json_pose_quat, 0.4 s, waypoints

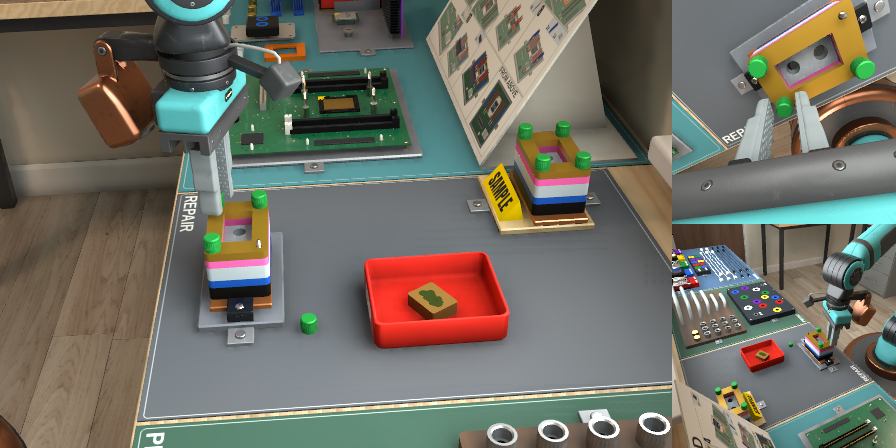R 479 291 82, 0 0 -100, 14 -99 0, 22. Camera 851 -328 506, -31 78 -55, 94 35 -3
{"arm": {"position": [0.479, 0.291, 0.082], "rotation": [0.001, 0.998, 0.069, 0.002], "gripper": 0.022}}

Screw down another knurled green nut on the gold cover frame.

{"arm": {"position": [0.479, 0.290, 0.082], "rotation": [0.003, 0.945, -0.327, 0.000], "gripper": 0.000}}
